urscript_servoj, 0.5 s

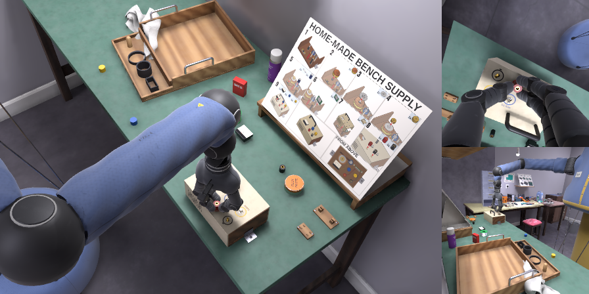R joints 98 54 -114 103 -73 1 1, 731 -406 102, -1 -1 -100, -73 69 0, 3, tips 0 -14 176, 15 11 178, -15 13 178. Torso joints 750. Base. Camera 608 -993 1159, 13 58 -80, 98 -22 0
servoj([1.7173, 0.9453, -1.9850, 1.7922, -1.2751, 0.0134, 0.0185])
rq_move(249)
set_thumb([0.000, -0.014, 0.176])
set_index([0.015, 0.011, 0.178])
set_middle([-0.015, 0.013, 0.178])
set_torso([0.750])
set_base([0.000, 0.000, 0.0000])

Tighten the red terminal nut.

servoj([1.6505, 0.9627, -1.8897, 1.7874, -1.3220, -0.0129, 0.9769])
rq_move(255)
set_thumb([0.000, -0.006, 0.173])
set_index([0.015, 0.005, 0.175])
set_middle([-0.015, 0.005, 0.175])
set_torso([0.752])
set_base([0.000, 0.000, -0.0002])
